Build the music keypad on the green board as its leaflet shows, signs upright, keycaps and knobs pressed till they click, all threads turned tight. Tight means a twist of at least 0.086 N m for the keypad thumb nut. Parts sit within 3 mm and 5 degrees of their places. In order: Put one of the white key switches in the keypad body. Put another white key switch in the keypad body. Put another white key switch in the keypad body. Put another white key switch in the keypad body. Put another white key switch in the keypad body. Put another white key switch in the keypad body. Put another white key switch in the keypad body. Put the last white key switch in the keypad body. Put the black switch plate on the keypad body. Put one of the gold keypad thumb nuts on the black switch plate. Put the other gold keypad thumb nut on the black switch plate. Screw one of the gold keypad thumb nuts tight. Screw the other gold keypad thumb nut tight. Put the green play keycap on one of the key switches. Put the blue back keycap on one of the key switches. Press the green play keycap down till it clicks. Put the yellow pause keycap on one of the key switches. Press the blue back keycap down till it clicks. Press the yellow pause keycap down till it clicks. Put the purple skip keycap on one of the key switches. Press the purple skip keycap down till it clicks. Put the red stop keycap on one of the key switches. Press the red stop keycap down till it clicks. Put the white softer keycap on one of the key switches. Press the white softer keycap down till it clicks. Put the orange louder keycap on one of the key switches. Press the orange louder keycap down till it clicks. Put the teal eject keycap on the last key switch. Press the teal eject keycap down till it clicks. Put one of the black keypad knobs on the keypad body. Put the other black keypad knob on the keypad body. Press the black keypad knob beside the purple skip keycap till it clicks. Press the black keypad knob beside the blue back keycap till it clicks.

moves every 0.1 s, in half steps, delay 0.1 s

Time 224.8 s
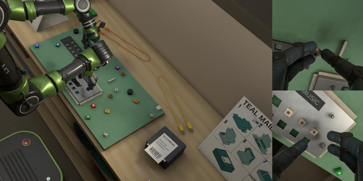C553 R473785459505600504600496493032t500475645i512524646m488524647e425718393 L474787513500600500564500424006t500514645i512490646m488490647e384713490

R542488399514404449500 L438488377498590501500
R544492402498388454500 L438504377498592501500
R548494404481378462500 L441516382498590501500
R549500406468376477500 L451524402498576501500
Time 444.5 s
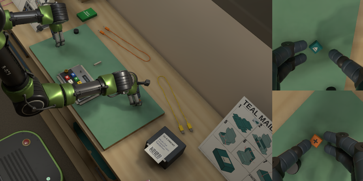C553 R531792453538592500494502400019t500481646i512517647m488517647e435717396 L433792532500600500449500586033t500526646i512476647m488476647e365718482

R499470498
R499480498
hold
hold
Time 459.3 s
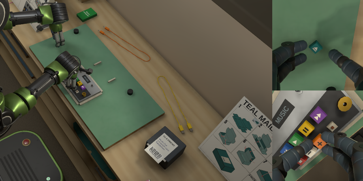C553 R460789467499600504489504401012t500485646i512514646m488513647e413717375 L433792532500600500449500586033t500526646i512476647m488476647e365718482

hold
hold
Ri500498500
Rt500504498m500496498
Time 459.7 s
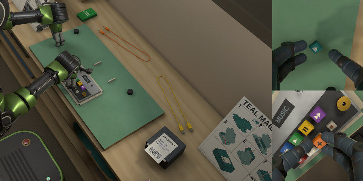C553 R460789467499600504489504401012t500485646i512514646m488513647e413717375 L433792532500600500449500586033t500526646i512476647m488476647e365718482

hold
hold
R496500498
R496502498
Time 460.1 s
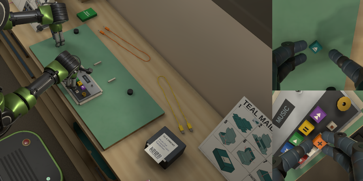C553 R460789467499600504489504401012t500485645i512515647m488513647e413717375 L433792532500600500449500586033t500526646i512476647m488476647e365718482

R498506497500498500500
R499508498
R499510498
R496510498
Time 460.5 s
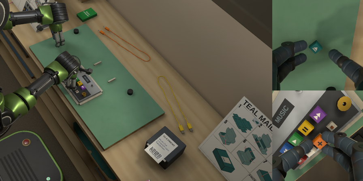C553 R460790467499600505490504401012t500485645i512515647m488513647e413717375 L433792532500600500449500586033t500526646i512476647m488476647e365718482

R499498498i500496499
R497496500t500504499
Ri500495498
hold
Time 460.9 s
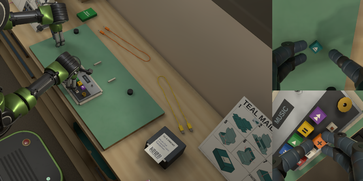C553 R460790466499600504490504401011t500486645i512515647m488512646e413717375 L433792532500600500449500586033t500526646i512476647m488476647e365718482

hold
hold
R496496498
R496494498
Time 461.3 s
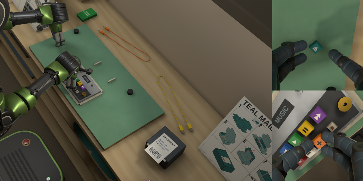C553 R460790467499600504490504401011t500486645i512514647m488512646e413717375 L433792532500600500449500586033t500526646i512476647m488476647e365718482

R498494497i500496499
hold
hold
hold
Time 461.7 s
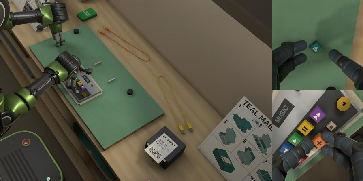C553 R460789466499600504490504401011t500485645i512514647m488512646e413717375 L433792532500600500449500586033t500526646i512476647m488476647e365718482

hold
R497498500502498499500
R494498499506490491500
R493498498510484483500
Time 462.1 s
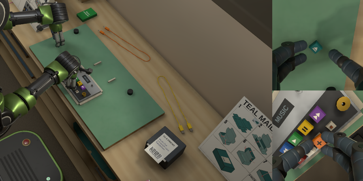C553 R460789466499600505490505401011t500485645i512514647m488512646e412717374 L433792532500600500449500586033t500526646i512476647m488476647e365718482

R493502498508486484500
R494506499
R496510498
R496512498
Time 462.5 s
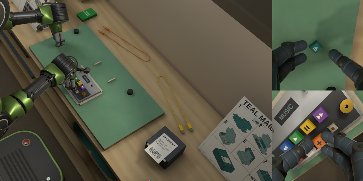C553 R460789466507599509498509400011t500486645i512514647m488512646e411716372 L433792532500600500449500586033t500526646i512476647m488476647e365718482

R497498500
hold
hold
hold
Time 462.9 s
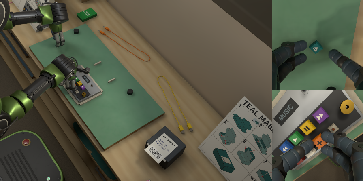C553 R460789466507599509498509400010t500486645i512514647m488512646e411716372 L433792532500600500449500586033t500526646i512476647m488476647e365718482

hold
hold
R496498498
R496496498i500495498
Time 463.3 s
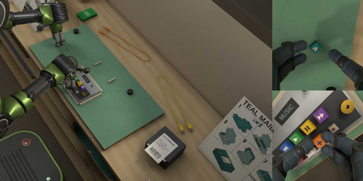C553 R460789466507599509498509400010t500486645i512514647m488512646e411716372 L433792532500600500449500586033t500526646i512476647m488476647e365718482

hold
hold
hold
R512482489
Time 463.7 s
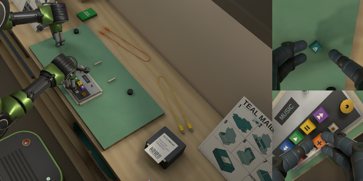C553 R459789466507599509498509400010t500486645i512514647m488512646e411716372 L433792532500600500449500586033t500526646i512476647m488476647e365718482

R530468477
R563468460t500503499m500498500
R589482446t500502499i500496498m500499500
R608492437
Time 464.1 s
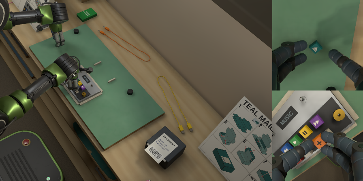C553 R464785463507599509498509400010t500486645i512514647m488512646e409716372 L433792532500600500449500586033t500526646i512476647m488476647e365718482

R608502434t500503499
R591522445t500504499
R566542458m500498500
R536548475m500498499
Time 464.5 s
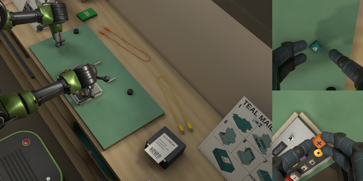C553 R483787452506599509498510400009t500486645i512513646m488512647e410717381 L433792532500600500449500586033t500526646i512476647m488476647e365718482

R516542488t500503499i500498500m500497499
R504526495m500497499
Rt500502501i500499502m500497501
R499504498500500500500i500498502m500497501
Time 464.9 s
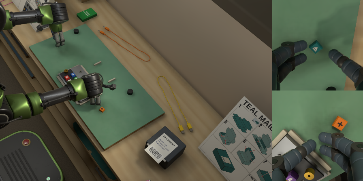C553 R487793450507599509498509400003t500490644i512510645m488509646e411718383 L433792532500600500449500586033t500526646i512476647m488476647e365718482

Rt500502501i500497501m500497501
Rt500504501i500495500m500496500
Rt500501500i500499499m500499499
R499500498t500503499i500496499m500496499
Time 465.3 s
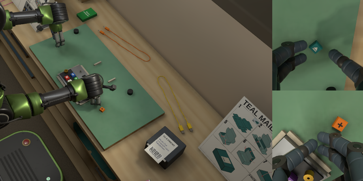C553 R487794450506599509498509400000t500492645i512507647m488506647e412718383 L433792532500600500449500586033t500526646i512476647m488476647e365718482

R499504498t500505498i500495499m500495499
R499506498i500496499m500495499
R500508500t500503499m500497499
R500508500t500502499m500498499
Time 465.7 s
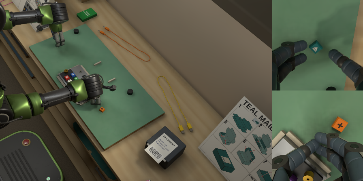C553 R487794450506599509498509400000t500494645i512504646m488503647e412718383 L433792532500600500449500586033t500526646i512476647m488476647e365718482

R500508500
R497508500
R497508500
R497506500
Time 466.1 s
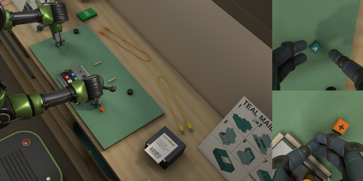C553 R487796450506599509498509400000t500494645i512504646m488503646e412718383 L433792532500600500449500586033t500526646i512476647m488476647e365718482

hold
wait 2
Rt500500499i500501500m500501500
Rt500494500i500507500m500507500
Rt500489501i500512501m500513501
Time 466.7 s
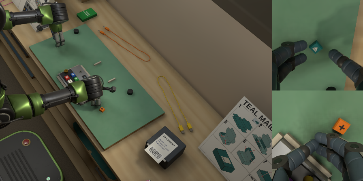C553 R487797450506599509498509400000t500493645i512505646m488504646e413718384 L433792532500600500449500586033t500526646i512476647m488476647e365718482

R499500498t500489501i500512501m500514501
Rm500513501
Rm500511501
Ri500503500m500509501
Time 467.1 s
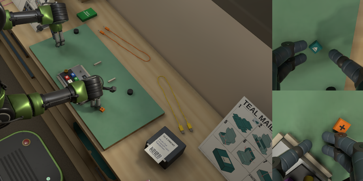C553 R487797450506599509498509400016t500482646i512516647m488514645e413718384 L433792532500600500449500586033t500526646i512476647m488476647e365718482

Ri500503500m500508502
hold
Ri500501500
R499496498
R499486498i500499500m500506503
R499474498
